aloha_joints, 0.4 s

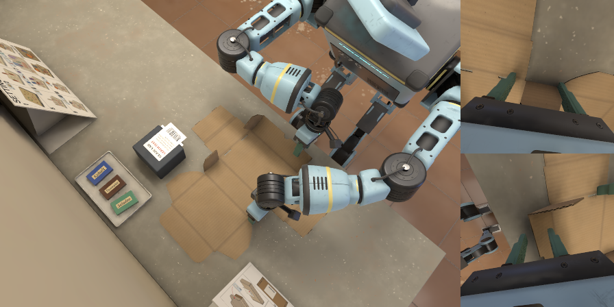R joints 117 11 -89 115 72 -93 15, 411 24 50, 23 3 -97, 97 -3 23, 42. L joints 123 8 -102 56 -83 80 -44, 639 67 15, 0 0 -100, 100 -2 0, 84. Torso joints 322. Base. Camera 891 162 1039, -28 -27 -92, -70 71 1
[2.147, 0.144, -1.774, 0.980, -1.451, 1.404, -0.760, 0.76, 2.049, 0.196, -1.558, 2.015, 1.249, -1.629, 0.261, 0.38, 0.322, 0.000, 0.000, 0.000]

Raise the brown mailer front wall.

[2.140, 0.141, -1.777, 0.978, -1.453, 1.399, -0.760, 0.76, 2.017, 0.336, -1.511, 2.063, 1.139, -1.472, 0.212, 0.32, 0.321, 0.000, 0.000, 0.000]
